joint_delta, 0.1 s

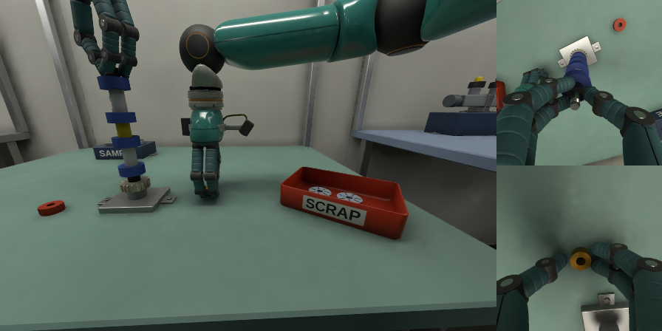R joints 108 47 -79 95 88 -83 -88, 518 -67 16, 0 0 -100, -94 35 0, 26, tips 0 -22 144, 12 21 146, -12 21 146. L joints 146 52 -102 87 -58 83 105, 528 68 223, 1 -2 -100, 70 72 -1, 8, tips 0 12 145, 12 -13 146, -12 -13 146. Torso joints 377. Base. Head -19 18. Camera 183 -30 164, 90 -31 -30, -32 -95 0

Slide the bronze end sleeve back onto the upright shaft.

R500499499500499500501506t500499502i500501501m500501501 L499500500500500499500492t500493497i500506498m500507498 B500500500 E501500
